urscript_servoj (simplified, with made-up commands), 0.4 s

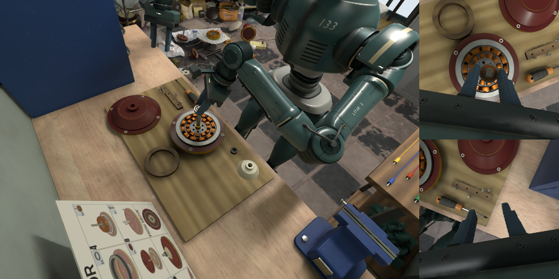R joints 71 76 -58 113 -89 84 0, 447 -333 192, 29 20 -94, 57 -82 0, 44. L joints 71 15 -67 104 -123 95 47, 470 -32 157, 35 -22 -91, -52 -85 0, 31. Torso joints 438. Base. Camera 750 355 667, -38 -43 -82, -82 57 8
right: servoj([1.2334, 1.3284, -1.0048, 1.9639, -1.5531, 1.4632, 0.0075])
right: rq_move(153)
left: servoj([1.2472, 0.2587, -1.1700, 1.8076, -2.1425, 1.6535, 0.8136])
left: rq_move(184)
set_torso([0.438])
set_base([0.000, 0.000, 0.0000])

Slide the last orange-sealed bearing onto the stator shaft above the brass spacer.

left: servoj([1.1748, 0.2757, -1.2306, 1.7987, -2.2143, 1.5772, 0.8088])
left: rq_move(206)
set_base([0.000, 0.000, -0.0002])
